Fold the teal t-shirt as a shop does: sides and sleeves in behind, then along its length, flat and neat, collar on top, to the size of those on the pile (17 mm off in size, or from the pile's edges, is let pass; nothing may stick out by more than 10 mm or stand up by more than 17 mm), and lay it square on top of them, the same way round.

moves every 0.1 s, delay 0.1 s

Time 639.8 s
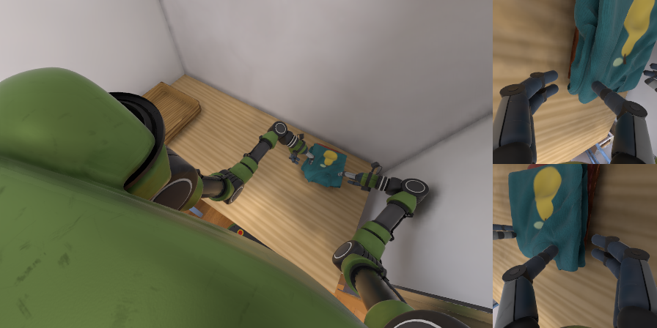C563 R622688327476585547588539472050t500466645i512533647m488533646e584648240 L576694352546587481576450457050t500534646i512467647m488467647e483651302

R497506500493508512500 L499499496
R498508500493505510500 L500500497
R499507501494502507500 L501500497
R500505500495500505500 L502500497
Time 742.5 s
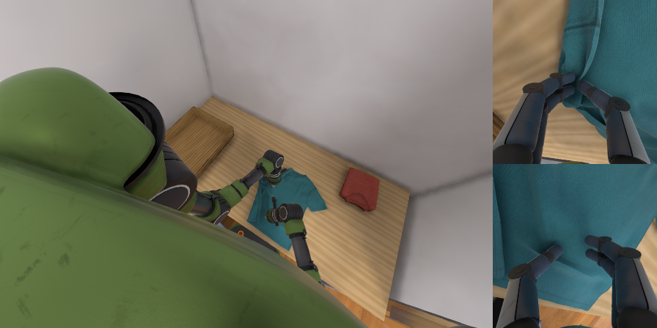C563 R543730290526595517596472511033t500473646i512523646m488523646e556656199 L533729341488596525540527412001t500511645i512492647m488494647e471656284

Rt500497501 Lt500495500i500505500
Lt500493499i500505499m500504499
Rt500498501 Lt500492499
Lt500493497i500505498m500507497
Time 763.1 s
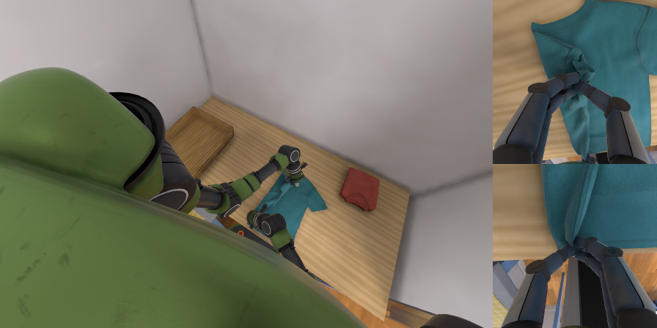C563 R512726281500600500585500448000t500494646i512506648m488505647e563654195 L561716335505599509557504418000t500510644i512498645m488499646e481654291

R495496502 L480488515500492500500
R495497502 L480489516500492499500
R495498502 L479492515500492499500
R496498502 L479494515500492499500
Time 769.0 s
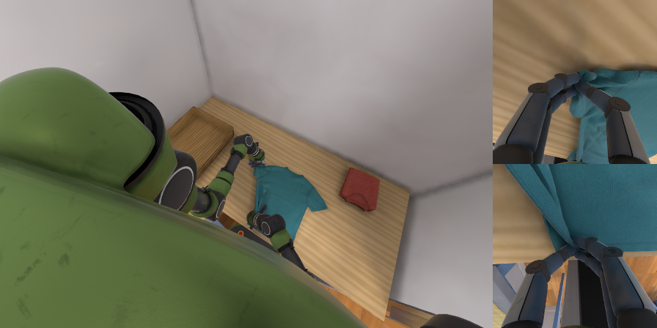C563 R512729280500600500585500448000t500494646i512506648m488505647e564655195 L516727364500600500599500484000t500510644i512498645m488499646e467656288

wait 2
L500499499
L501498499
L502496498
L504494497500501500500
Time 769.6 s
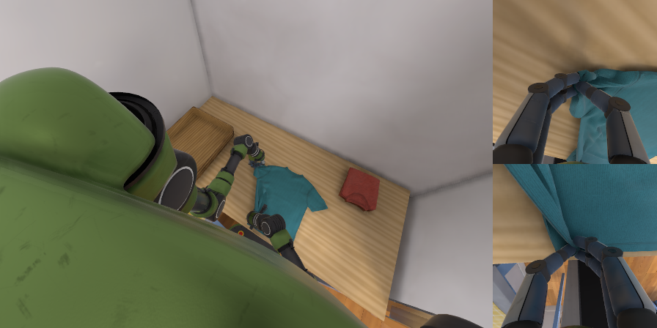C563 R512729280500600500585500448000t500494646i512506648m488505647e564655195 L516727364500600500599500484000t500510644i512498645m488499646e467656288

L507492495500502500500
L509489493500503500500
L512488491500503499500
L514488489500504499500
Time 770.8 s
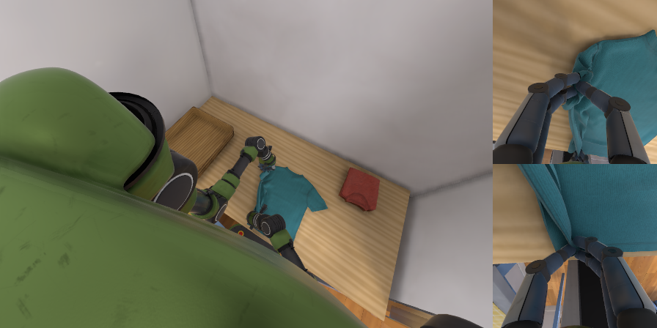C563 R512729280500600500585500448000t500494646i512506648m488505647e563655195 L531721354502600502592499461000t500510644i512498645m488499646e469656286

L520500486502510499500
L520500486502510499500
L520500486501509500500
L519499486501509500500
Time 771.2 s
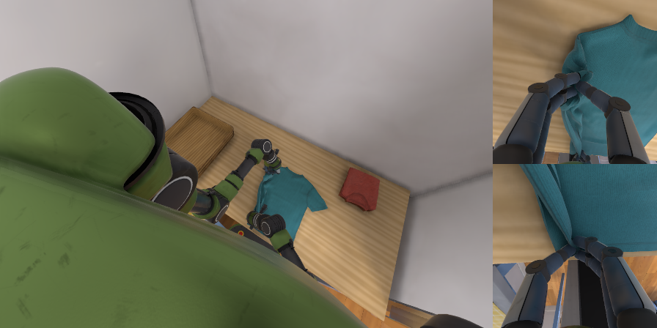C563 R512729280500600500585500448000t500494646i512506648m488505647e563655195 L537721350503600504588500452000t500510644i512498645m488499646e470656286

L519499486501510500500
L519500486502510499500
L519500486502510499500
L520500486502509499500
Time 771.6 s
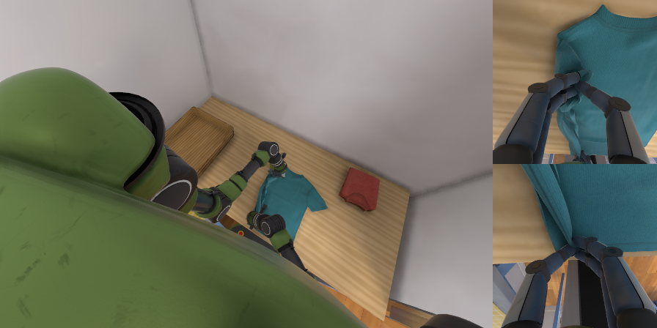C563 R512729280500600500585500448000t500494646i512506648m488505647e563655195 L544721345503600506582501442000t500510644i512498645m488499646e472656287

L519501486501509499500
L519502486501509500500
L519502486501509500500
L520502486501508500500
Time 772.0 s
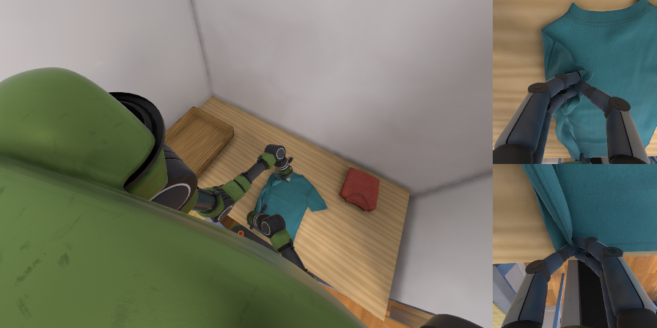C563 R512729280500600500585500448000t500494646i512506648m488505647e563655195 L551722340504600507575501433000t500510644i512498645m488499646e475655288

L519504486501508500500
L519504486501508500500
L518505487501508500500
L518505487501507500500
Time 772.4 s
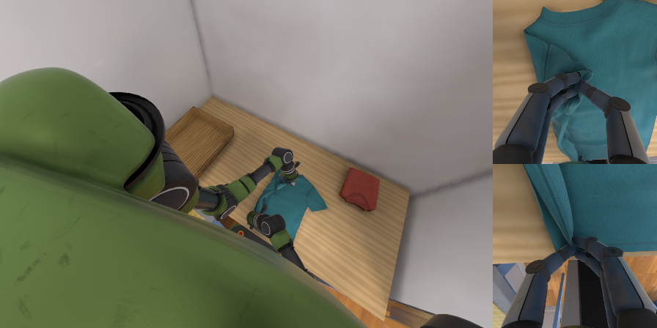C563 R512729280500600500585500448000t500494646i512506648m488505647e563655195 L558723336505600508568503426000t500510644i512498645m488499646e478655289

L516506489501506500500
L514506490501505500500
L510507492500504500500
L507506494
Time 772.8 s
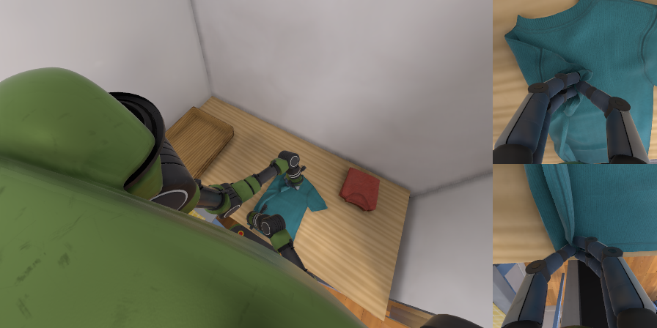C563 R512729280500600500585500448000t500494646i512506648m488505647e563655195 L564725332505599509562504421000t500510644i512498645m488499646e482654290

L505503497
L503502498500501499500
hold
hold
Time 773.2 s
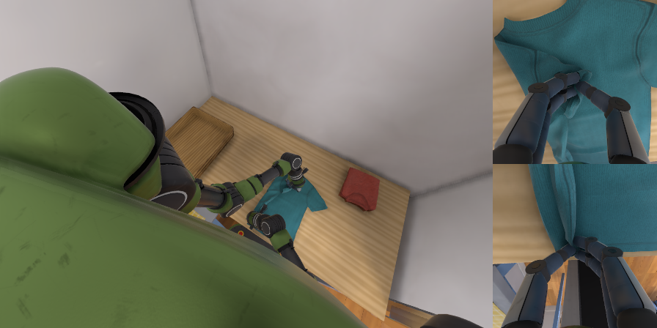C563 R512729280500600500585500448000t500494646i512506648m488505647e563655195 L566727331505599509560504420000t500510644i512498645m488499646e484653291

L499499499
hold
hold
Rt500525485i500479489m500482490 L499501499t500480490m500517491
R500501499t500515491i500488493m500490494 L499504499t500488494i500506496m500508495
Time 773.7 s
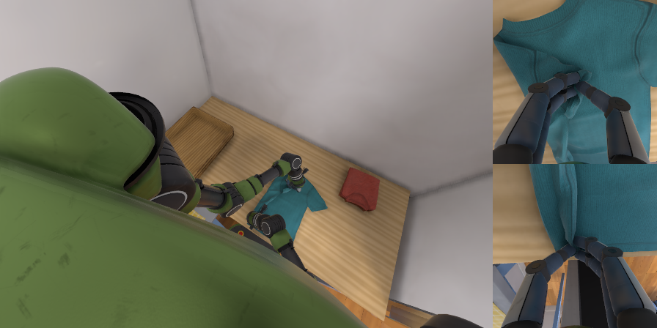C563 R512729280500600500585500448000t500494646i512506648m488505647e563655195 L566727330506599509559503420000t500510644i512498645m488499646e484653291

Rt500496497i500505497m500507498 L500505498t500504499i500489500m500490499
R501502498t500482499i500517499m500518500 L501505498t500515502i500482501m500484500
R502501498t500479500i500520500m500520501 L501503497t500518502i500478501m500480500
R503500497t500482501m500516501 L502502496i500483501m500482501
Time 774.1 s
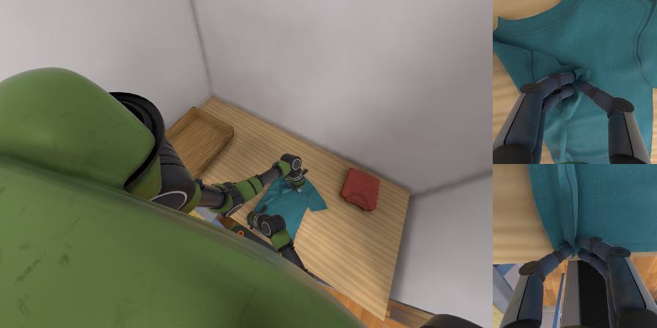C563 R513730280500600500585500448021t500480645i512518646m488519646e563654195 L567729330506599508559503420020t500521645i512483646m488485646e484653291

R503499497t500493500i500507500m500507500 L502500496t500505501i500491501m500489501
R503500497t500499500i500502500m500502500 L502500496
R503500497m500499500 L502499497m500499500
R503500498t500503499i500497499m500497499 L502499496
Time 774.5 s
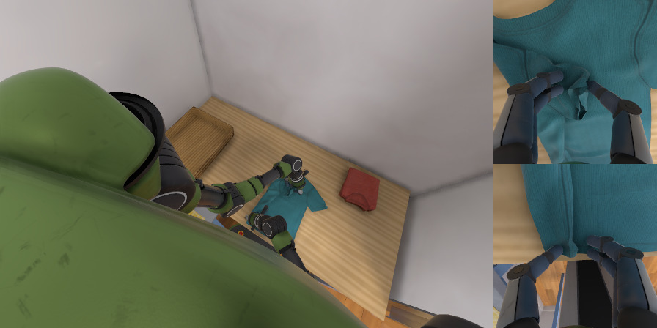C563 R514730279500600500585500448035t500473645i512525646m488526646e564654194 L567729329506599509559503420035t500527646i512475647m488475647e484653291

R503499497t500506499i500494499m500494499 L502499496
R504499496i500495499m500495499 L503500495
R506499495 L504499493
R508499495t500496501i500504501m500504501 L505499491
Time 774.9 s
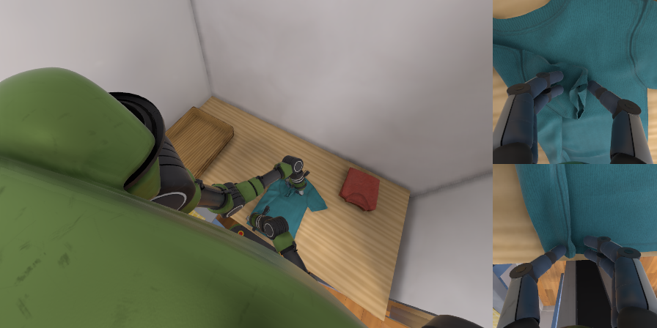C563 R515730278500600500585500448025t500478644i512521645m488521646e564654192 L569729328506599509559503420034t500526646i512474647m488475646e485653291

R509497494 L505497490
R509496493 L506496490
R509493493 L506493490
R509491494 L506491491
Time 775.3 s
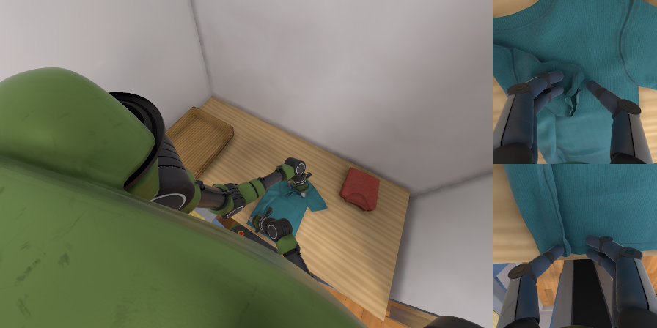C563 R519728276500600500585500448033t500474645i512525646m488525647e564653189 L571728324506599509559504420034t500526646i512474647m488475646e485653290

R508488495 L505488492
R506487496 L504486494
R502485498 L502484496
R501484499 L500484498
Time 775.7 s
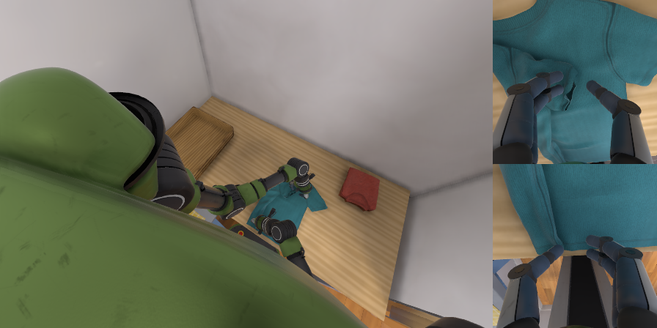C563 R521725275500600500585500448033t500474645i512525646m488525647e564652186 L573724322506599509559504420034t500526646i512474647m488475646e485653289

R499484499 L499484499
R499485499 L499485499
R499488499 L500488499
R499492500 L500491500
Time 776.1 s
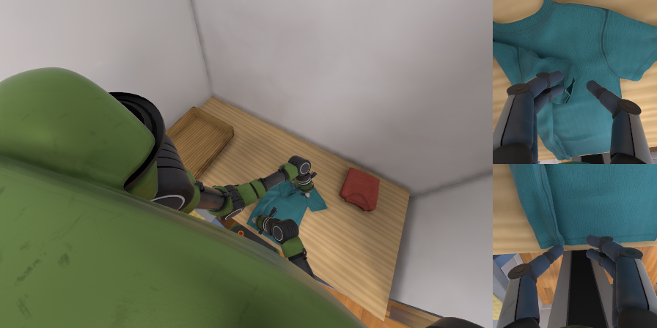C563 R521719275500600500585500448033t500474645i512525646m488525647e564652185 L573719322506599509559503420034t500526646i512474647m488475646e484654288

R499495499 L500495500500500501500
hold
hold
R500500500
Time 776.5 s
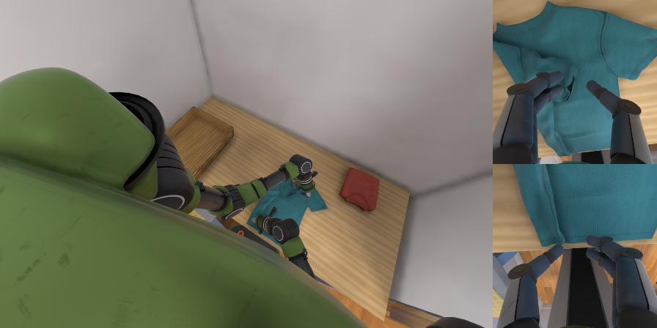C563 R521718275500600500585500448033t500474645i512525646m488525647e565652185 L573717322505600509559504420034t500526646i512474647m488475646e485653289

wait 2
R500500499 L500499498
R503500497 L503499497500501500500
R509500493 L509499493499504501500
R515499489500501500500 L516499490498506501500
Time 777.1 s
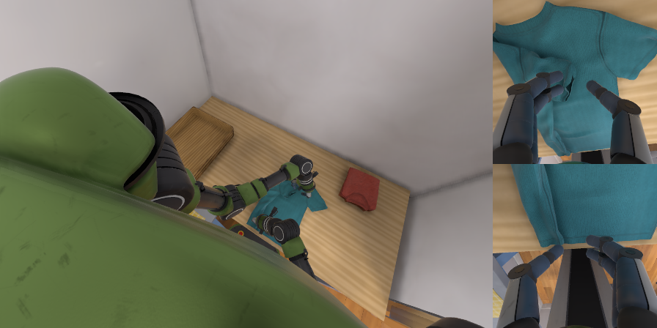C563 R522718274500600500585500448033t500474645i512525646m488525647e564651184 L574717321505600508559504419034t500526646i512474647m488475646e485653289

R520499486 L522499486497508502500
R524499484500501499500 L526499484497509502500
R526500483 L527499482497509503500
R526500483500501499500 L527499482496509502500
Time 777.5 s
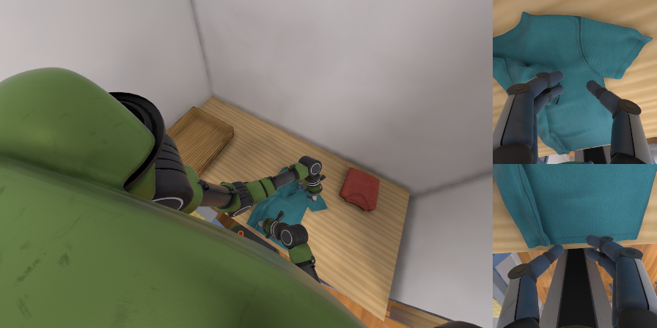C563 R529718270500600500585500447033t500474645i512525646m488525647e563649178 L581717317503600505551503414034t500526646i512474647m488475646e492651291

R526501483 L527499482496509502500
R526501483 L527500483497509502500
R526502483500501500500 L527501482498508501500
R526502483 L527502482499508500500
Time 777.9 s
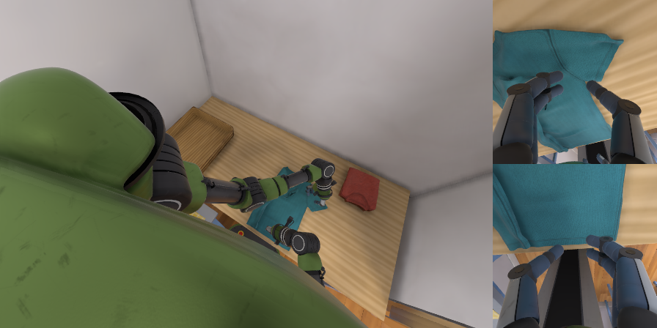C563 R539718264500600500584500446033t500474645i512525646m488525647e556646170 L591718311500600501541501409034t500526646i512474647m488475646e504645293

R526503483 L527503482500507500500
R526504484499501499500 L527503483500507500500
R524504485 L525503484500507499500
R521503487 L521502486500506499500
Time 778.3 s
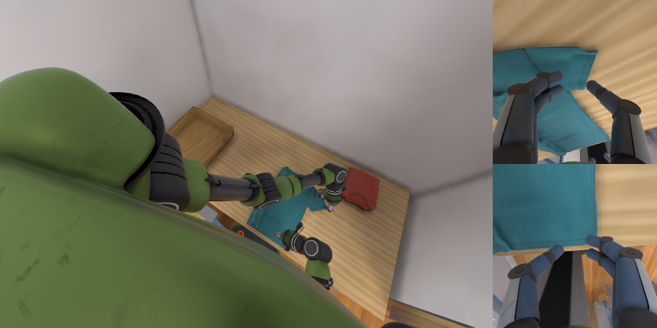C563 R548719258500600500584500445034t500474645i512525646m488525647e543644167 L601719304500600500533501406034t500526646i512474647m488475646e515638294

R515502490500501500500 L514502490500504499500
R509501493 L508500494
L503500497500501500500
hold
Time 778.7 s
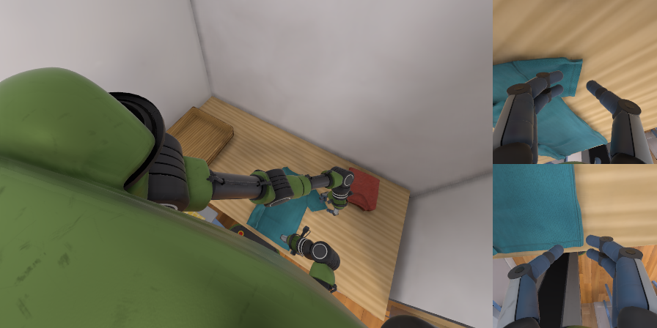C563 R554720255500600500583500444034t500474645i512525646m488525647e533643169 L606720301500600500528500404034t500526646i512474647m488475646e524631295

hold
R499500500
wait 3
L498499500
R498499500
L498499500
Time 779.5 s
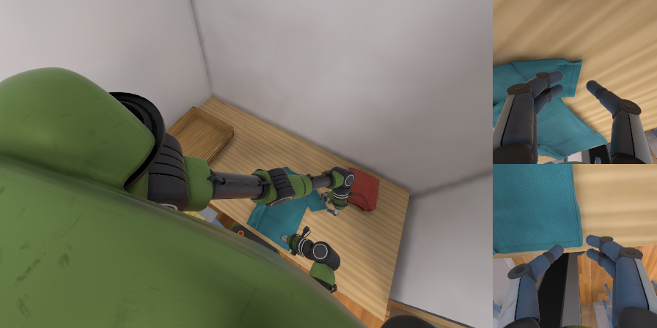C563 R554720255500600500583500444034t500474645i512525646m488525647e532643170 L606720301500600500528500404034t500526646i512474647m488475646e525630295

L498499500
hold
hold
R498500499t500503500i500497500m500497500 L497499500500501500500t500496500i500504500m500503501
Rt500504499i500497499m500497499 L496500500500502500500t500495499i500504499m500502500
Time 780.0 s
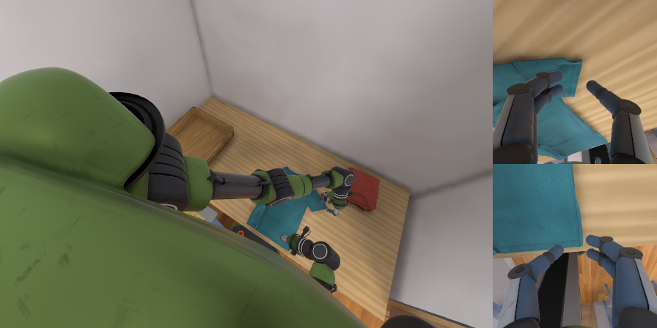C563 R554720255500600500583500444034t500474645i512525646m488525647e532643170 L606720301500600501528500404034t500526646i512474647m488475646e524631295

R498500498t500502500i500497500m500497500 L495500501500503500500t500497500i500503500m500503500
R498500498t500504499i500497499m500496499 L494500501500503500500t500499500
R499500498t500509497i500493498m500492498 L494500501499503500500i500501500m500501500
R499500498t500501500i500499500m500499500 L495500500499503500500
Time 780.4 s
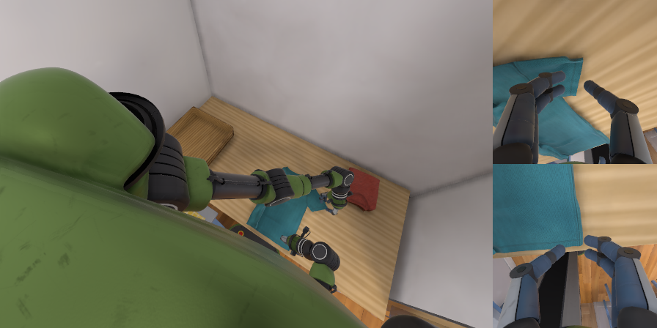C563 R553720254500600500583500444027t500477645i512522646m488521646e532642169 L605720301500600500525500403028t500523646i512478647m488478647e524631295

Rt500503500i500497500m500497500 L497500500
Rt500495503i500503502m500504502
Rt500496502m500503501
hold
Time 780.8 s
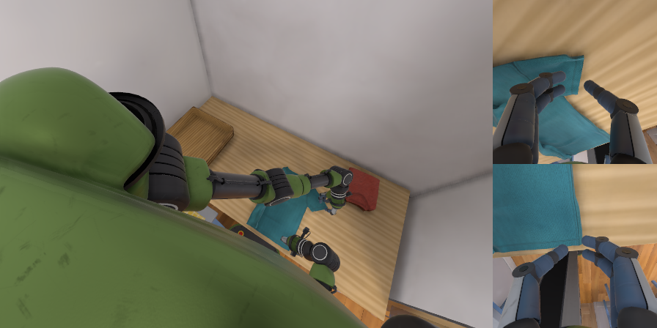C563 R553720254500600500583500444020t500481644i512519646m488518646e532642169 L604720302500600500523500403027t500523646i512478647m488478647e524631295

hold
R498502500i500501500 L498501500e499504500
R498509500e501509499 L498508500e499510500
R499517500e500517499 L498517500e499519500
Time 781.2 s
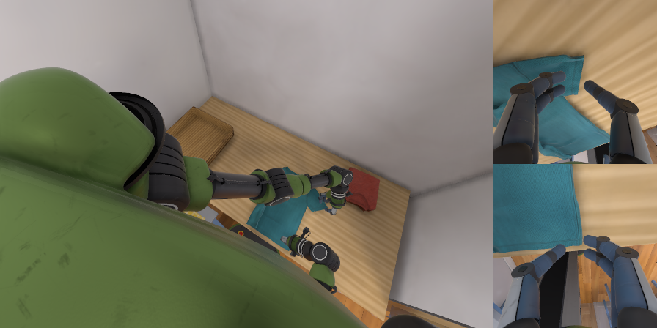C563 R553720254500600500583500444027t500477646i512521647m488521647e532642169 L604720302500600500523500403027t500523646i512478647m488478647e524631295

R499524500e500523500 L499524500e500523500
R499525500e500526500 L499525500e500526500
R499521500e500522499 L499521500e499523500
R499512500e500514499 L499512499e499515499
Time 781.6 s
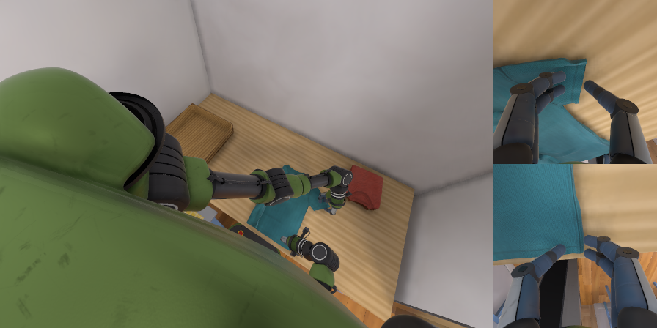C563 R553721254500600500583500444027t500477646i512522647m488521647e532642169 L604720302500600500523500403027t500523646i512478647m488478647e524631295

hold
hold
hold
L499500500
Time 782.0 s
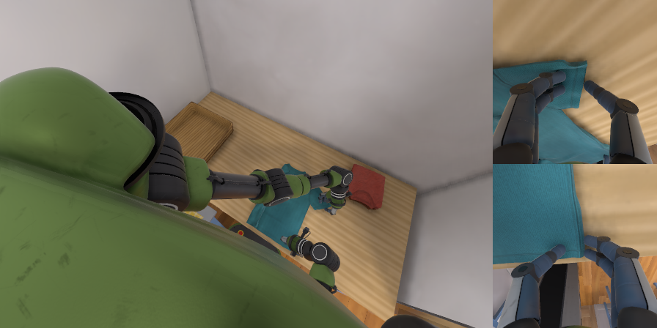C563 R553720254500600500583500444027t500477646i512522647m488521647e532642169 L604720301500600500523500403027t500523646i512478647m488478647e523631295

R499501500 L499501500
L499502500
L499502500
L499502500
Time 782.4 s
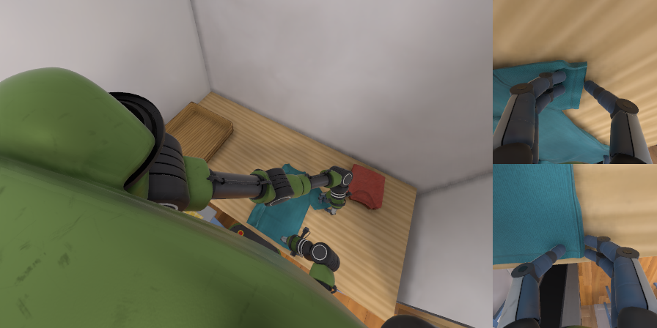C563 R553720254500600500583500444027t500477646i512522647m488521647e532642169 L604721302500600500523500403027t500523646i512478646m488478647e524631295

L499503500
hold
hold
L498502499i500499501
Rt500500499 Lm500499501
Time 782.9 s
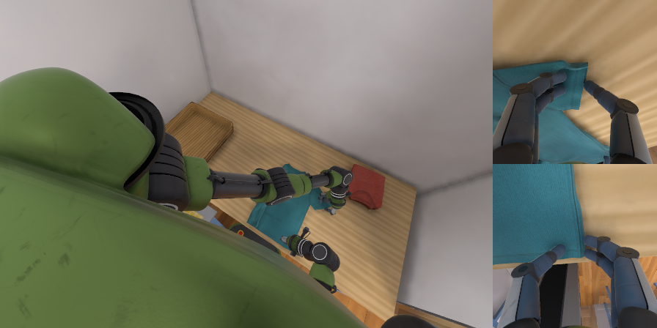C563 R553720254500600500583500444027t500478646i512522647m488521647e532642169 L604721302500600500523500403026t500523646i512479646m488479646e525630296

hold
hold
Rt500504500i500494500m500495500 Lt500494500i500504501m500504501
Rt500503501
Rt500503501i500494500m500495500 L498501500t500494500i500505500m500505500
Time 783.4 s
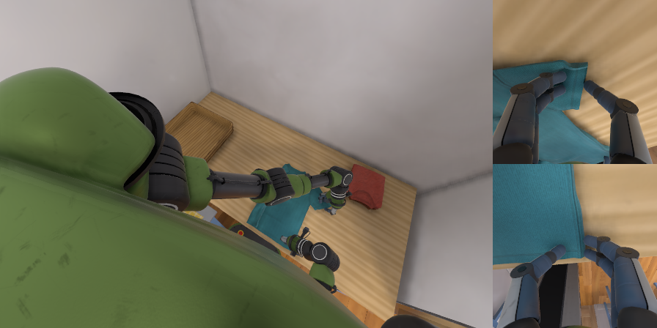C563 R553721254500600500583500444025t500478645i512521647m488520647e532642169 L604721302500600500523500403025t500521646i512479646m488479646e525630295

R499501500t500504501i500494500m500495500 Lt500494500i500506500m500506500
Rt500505500i500494500m500495500 Lt500494500i500505500m500505500
R499501499t500506500i500494500m500495500 Lt500494500i500505500m500505500
R500500499t500506500i500494500m500495500 Lt500494500i500505500m500505500
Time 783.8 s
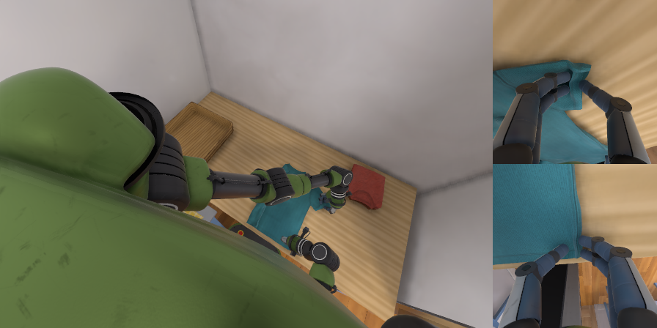C563 R553720254500600500583500444014t500483646i512513647m488514647e532642169 L604721302500600500523500403011t500514646i512485647m488485647e524631295

Rt500506500i500494500m500495500 Lt500494500i500505500m500505500
Rt500506500i500494500m500495500 Lt500494500i500505500m500505500
R499501499t500506500i500494500m500494500 Lt500494499i500505500m500505500
Rt500506499i500493499m500494499 Lt500493499i500505500m500505500
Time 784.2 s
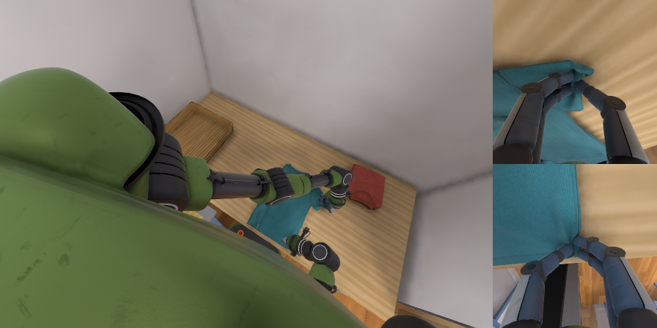C563 R553720254500600500583500444002t500489646i512507647m488509647e532642169 L604721302500600500523500403001t500508646i512490647m488490647e525631295

Rt500504499m500494499 Lt500497499i500506500m500506500
R499501499t500503499i500497498m500496499 Lt500493497i500505498m500505498
Rt500510496i500491496m500493497 Lt500483492i500512495m500512495
Rt500519490i500484492m500486493 L498502498t500475486i500518491m500518491
R499500499t500525486i500479489m500481490 Lt500473484i500520490m500520490
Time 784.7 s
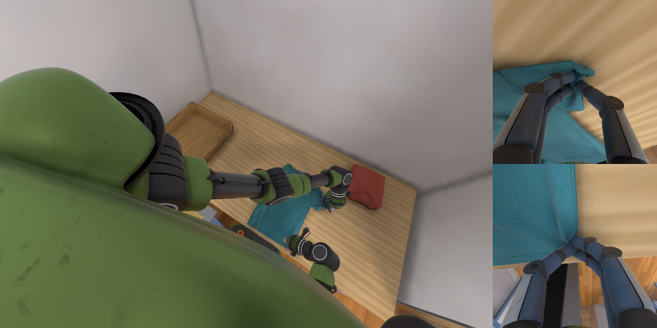C563 R553720254500600500583500444000t500491646i512504648m488505647e532642169 L604720302500600500523500403000t500507647i512492647m488491647e524631296

R499500500t500525486 L498501499
hold
R498501500t500524486 L498501500
R498501500 L498502501
R497500500
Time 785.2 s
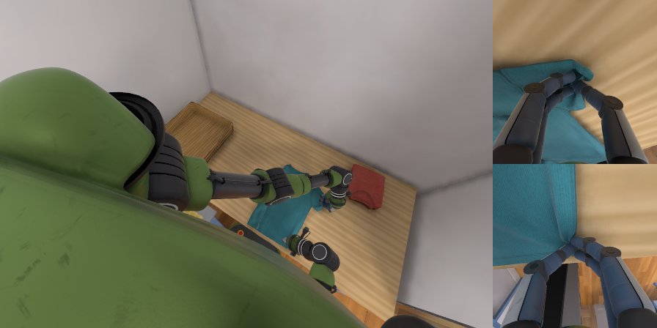C563 R553720254500600500583500444000t500492646i512503647m488505647e532642169 L604721302500600500523500403000t500505646i512492647m488493647e524631295

R498500501 L498501501
R498501501 L497501501
R498501501 L497502502
hold
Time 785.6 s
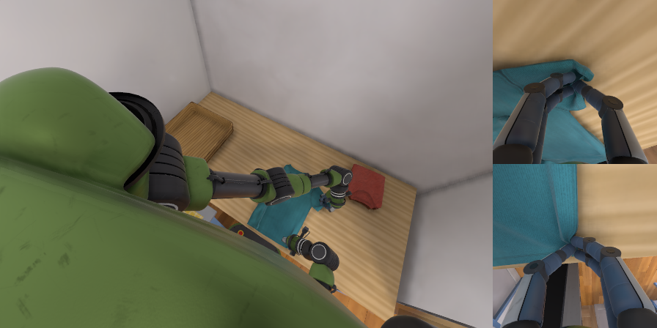C563 R553720254500600500583500444000t500492646i512503647m488505647e533642169 L604721302500600500523500403000t500505646i512492647m488493647e524630296

R498500501
L498501501
hold
R498501500
L498502501
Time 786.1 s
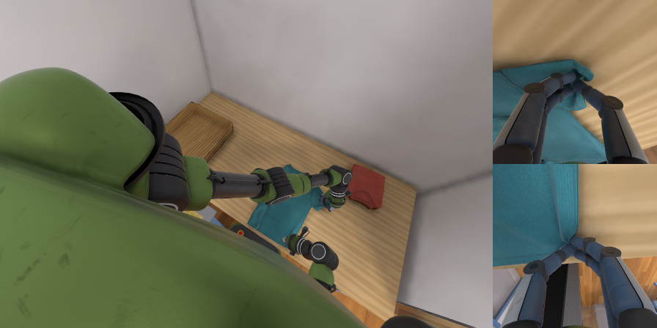C563 R553720255500600500583500444000t500492646i512503647m488505647e534642169 L604721303500600500523500403000t500505646i512492647m488493647e524630296

R498500500
hold
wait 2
L497501501
L497500501
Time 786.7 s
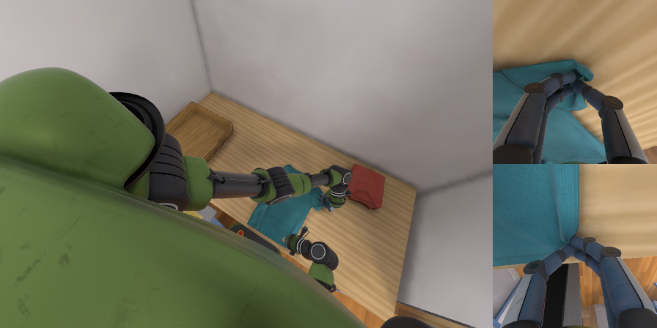C563 R552720255500600500583500444000t500492646i512503647m488505647e534642169 L604721303500600500523500403000t500505646i512492647m488493647e525630296

R498498500 L496497501500499500500
R497496500 L495494502500498500500
R496494500501499499500 L494490503500496500500
R496492500 L493486504501495500500
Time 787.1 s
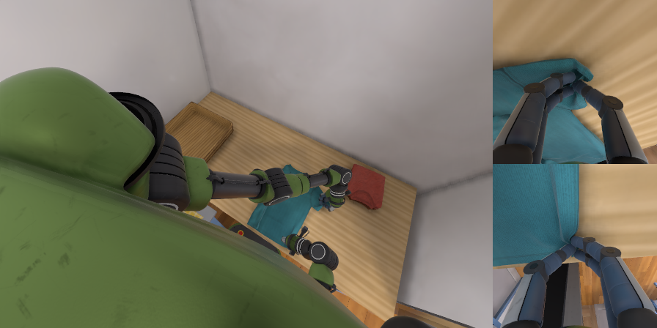C563 R552720255500600500583500444000t500492646i512503647m488505647e534642168 L603720303500600500524500403000t500505646i512492647m488493647e522632296

R495491500 L490484505501494500500
R494490501 L489483506501492500500
R492491502 L487485508500489500500
R491492503 L485488509500487500500
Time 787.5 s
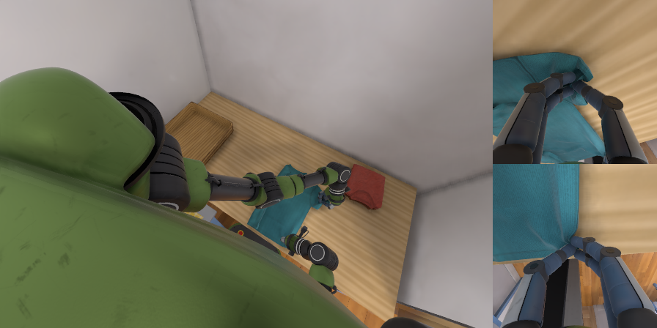C563 R551717255501600501584500445000t500492645i512503647m488505647e536641166 L601715305500600501531501405000t500505646i512492647m488493647e516638294

R490493504 L483490510500486500500
R490494504 L482491510500485500500
R490494504 L482492511500485500500
R490495504 L483494510500485500500
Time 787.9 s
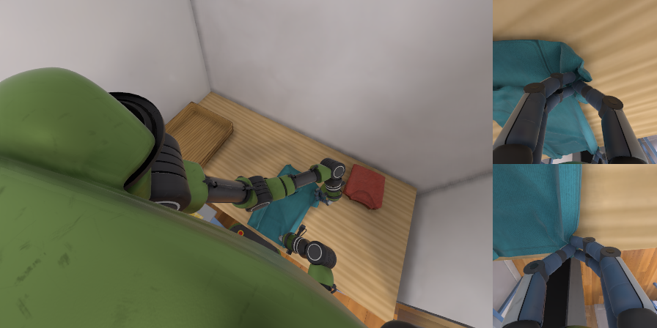C563 R548715256501600500584500445000t500492645i512503647m488505647e541641164 L595711308500600500546500411000t500505646i512492647m488493647e507643293

R490497504 L483496511500485500500
R490498504 L483498510500485500500
R490499505 L483498510500485500500
R490500505 L483499510500485500500
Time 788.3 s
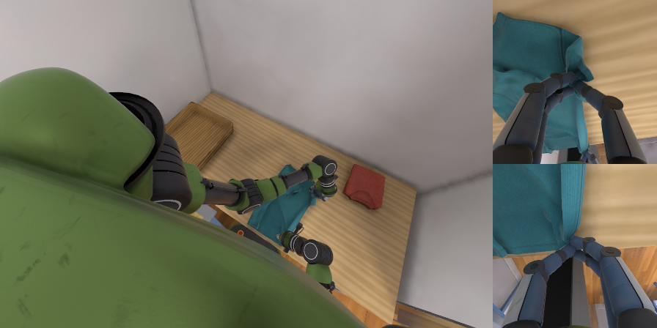C563 R545713258501600500584500445000t500492645i512503647m488505647e546642164 L590710312500600500561500421000t500505646i512492647m488493647e500647292

R491500505 L482499510500484500500
R491500504 L483499510500484500500
R491500504 L483499510501485500500
R490500504 L483500510501485500500
